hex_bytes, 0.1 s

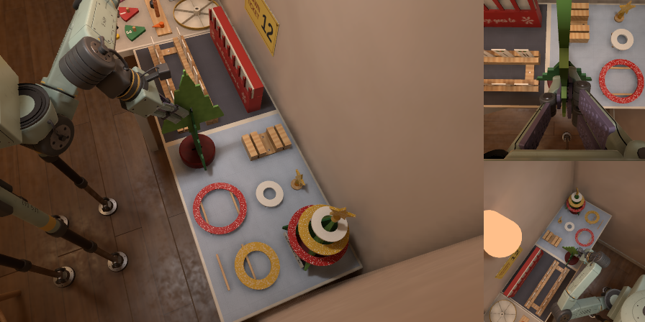R -129 629 449, 49 85 20, 37 0 -93, 4. Base. Camera 859, 4 89 45, 100 -4 0

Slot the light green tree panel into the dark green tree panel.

7E37F7831800800800FFF800800800
